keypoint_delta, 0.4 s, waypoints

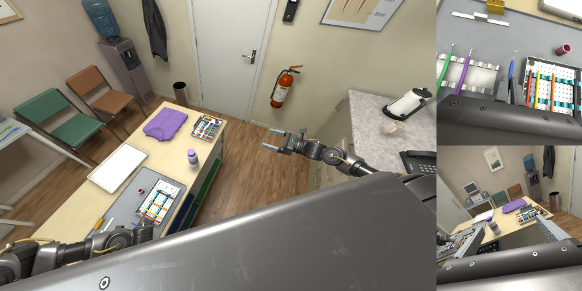R 252 583 441, -87 16 48, 50 15 86, 110. L -395 821 70, -52 82 23, 41 1 91, 7. Base. Camera 881, 0 83 56, 100 0 0

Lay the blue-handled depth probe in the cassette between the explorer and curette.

R500500500 L534505576496499492502499504 B500500500
